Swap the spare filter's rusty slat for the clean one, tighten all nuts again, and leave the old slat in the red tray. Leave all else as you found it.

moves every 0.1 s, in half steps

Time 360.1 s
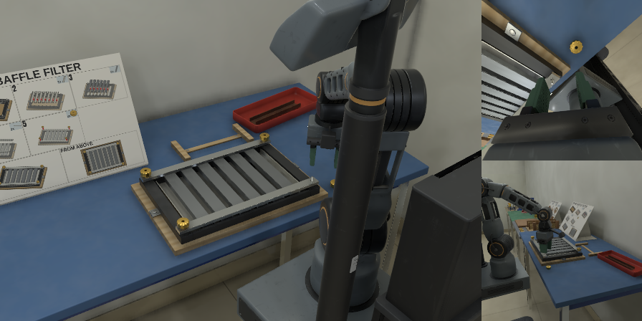C534 R553673506499600500599501486046e556591427

R568552540501478498500
R538564521501488498500
R514556508
R503538503
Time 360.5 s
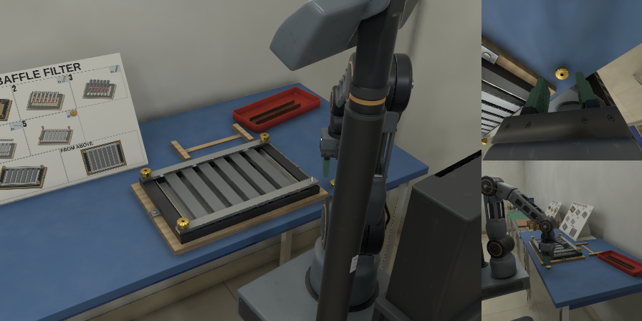C534 R561685511499600499600501494046e555589439

R500518500
R500506500
hold
hold
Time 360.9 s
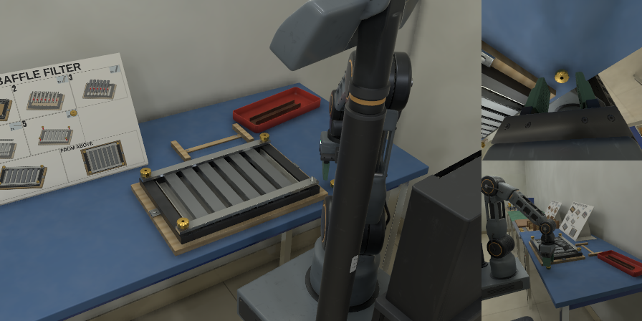C534 R561686511500600500600500494046e555589441

R500516500500500500490
R500532500
R500534500
R499528498
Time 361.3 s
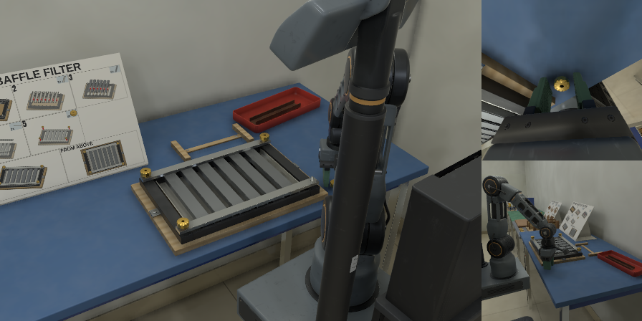C534 R561692511500600499600500494036e555589445

R501516498
R500504500
hold
R500500500501500498464
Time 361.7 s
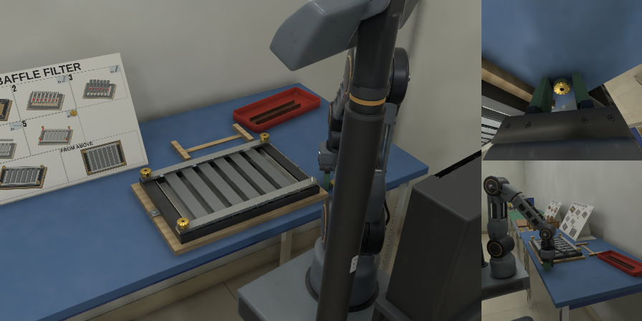C534 R561693511500600500600500494032e556589446

hold
hold
hold
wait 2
R499480502
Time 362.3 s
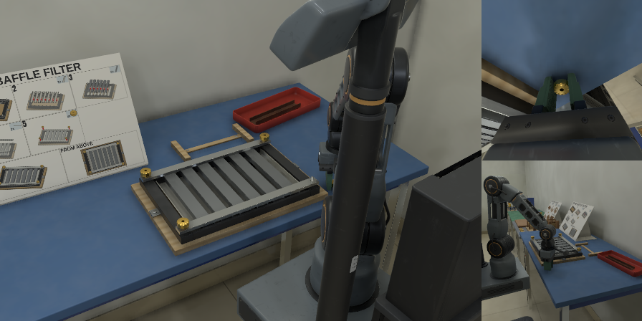C534 R561694511500600500600500494023e556589446

R499458502
R500434500
R498418499499492502500
R493426496499464502500
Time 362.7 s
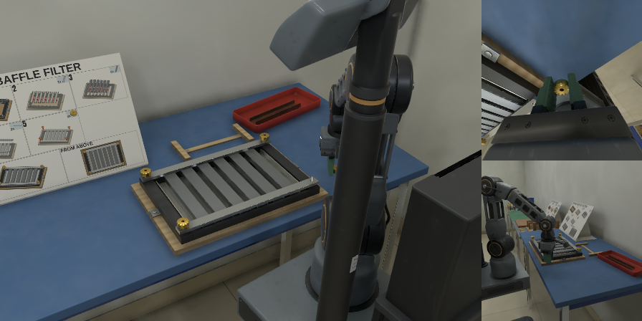C534 R560680511500600500600500496023e555589437

R487446494500434500500
R484472491500414500500
R484490491499408502500
R484500491499406502500
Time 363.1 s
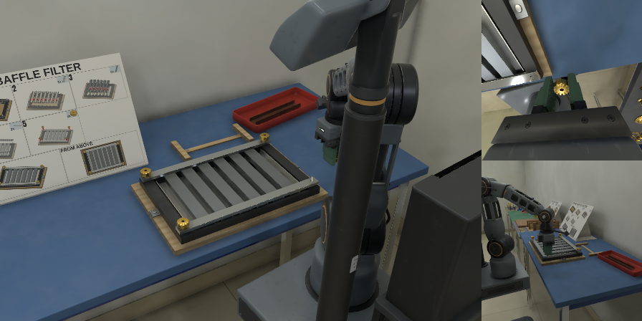C534 R557672509500600500585500552023e555590431

R482500491500406500500
R482500489500406500500
R482500489499406502500
R482500489499406502500
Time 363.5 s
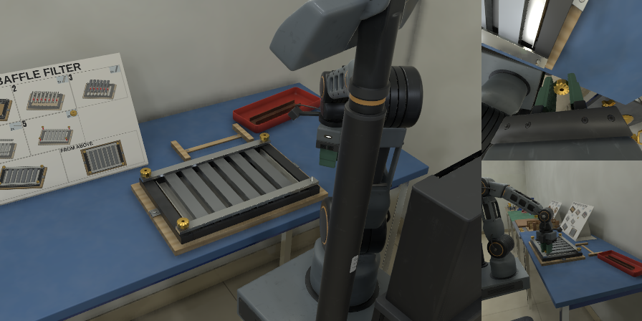C534 R553673507500600500530500595023e556590428

R482500489500404500500
R482500489500404500500
R482500491499406502500
R482500491499406502500
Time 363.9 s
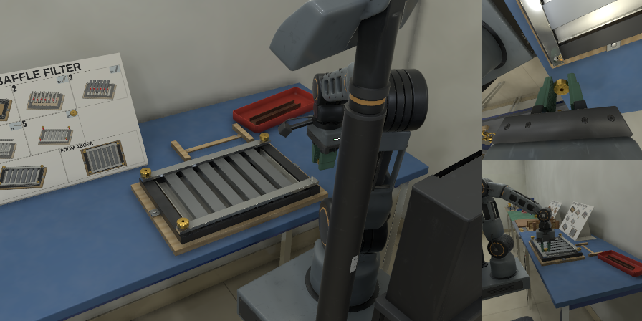C534 R550673504500600500467500594023e557591426

R482500489499406502500
R484500489499406502500
R484498491501408502500
R484498491501418502500
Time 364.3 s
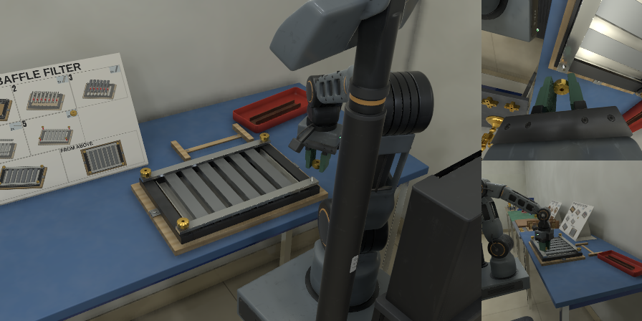C534 R546673502500600500413500550023e558591424

R488502492500432500500
R493514496500456500500
R497524497500478500500
R499524498500492500500
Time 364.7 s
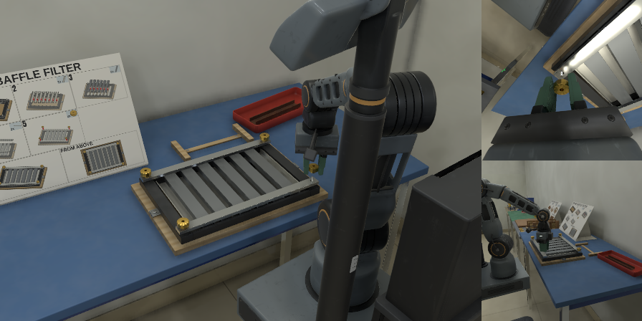C534 R544675501500600500400500508023e559591425

R500518500
R500514500
R500512500
R500508500
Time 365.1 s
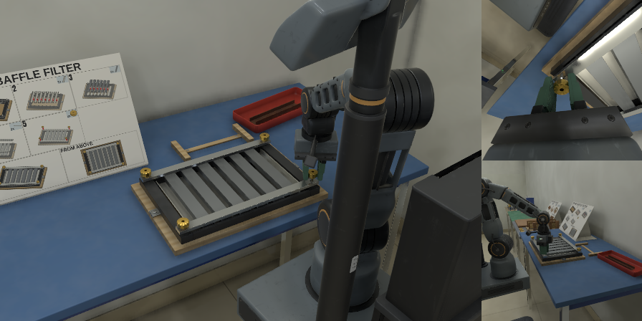C534 R543679501500600500400500507023e558591427

hold
hold
hold
R500504500
R500510500500506500500
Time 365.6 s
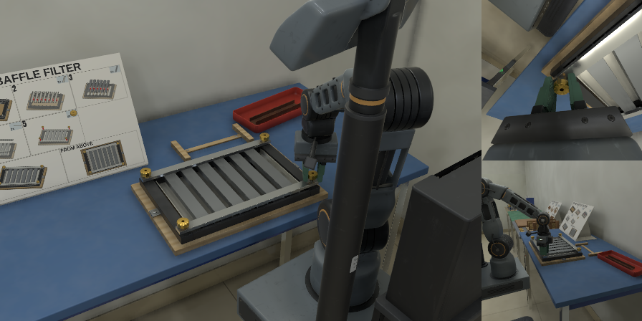C534 R543680501500600500400500507023e558591427

R500508500500546500500
R499504502500590500500
R499504502500608500500
R499504502501612498500
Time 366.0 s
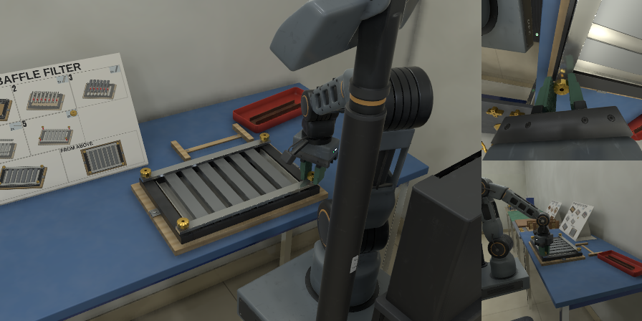C534 R544680501500600500425500566023e558590427

R499504502501612498500
R499504502501612498500
R499504502499612498500
R499504502499614498500
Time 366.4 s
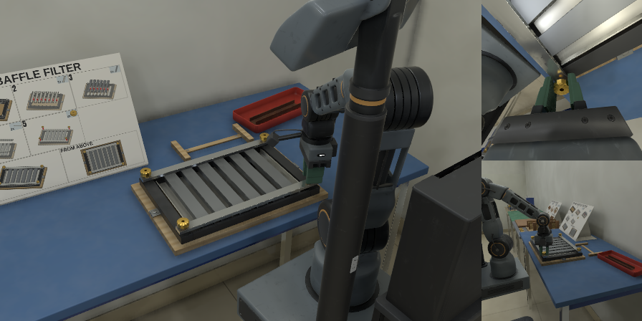C534 R543680501500600500499500600023e558590427

R499504502501614498500
R499504502500612500500
R499504502498612499500
R499502502499612498500
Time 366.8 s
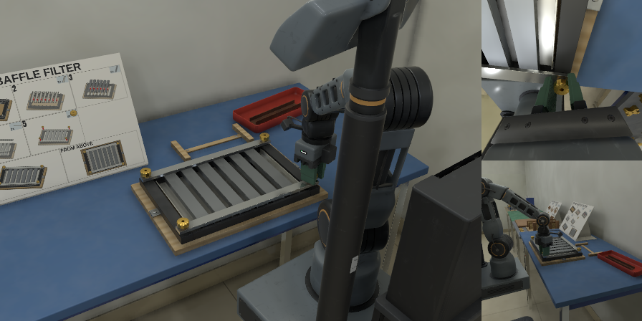C534 R544680501500600500567500574023e558590427

R501502502501612498500
R501502502500614500500
R501502502500614500500
R502502501501612498500
